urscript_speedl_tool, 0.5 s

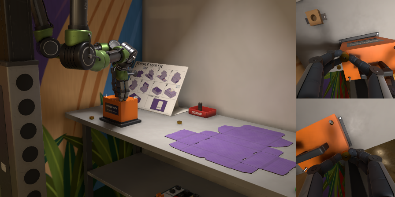R -128 339 1515, 1 100 -2, 46 -2 -89, 16, tips 0 -18 145, 12 15 146, -12 15 146. L -156 341 1660, -1 100 2, 46 2 -89, 15, tips 0 16 144, 12 -16 146, -12 -16 146. Base. Camera 1285, 0 22 98, 100 -1 0

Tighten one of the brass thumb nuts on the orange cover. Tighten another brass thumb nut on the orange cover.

speedl(in_tool([0.001, 0.000, 0.000, 0.00, 0.00, 0.00]), a=5) # right
rq_move(196) # right
set_thumb([0.000, -0.014, 0.002]) # right
set_index([0.000, 0.015, 0.001]) # right
set_middle([0.000, 0.018, 0.001]) # right
speedl(in_tool([0.000, 0.000, 0.001, 0.00, 0.00, 0.00]), a=5) # left
rq_move(196) # left
set_thumb([0.000, 0.019, 0.004]) # left
set_index([0.000, -0.017, 0.001]) # left
set_middle([0.000, -0.016, 0.002]) # left
set_base([0.000, 0.000, 0.000])
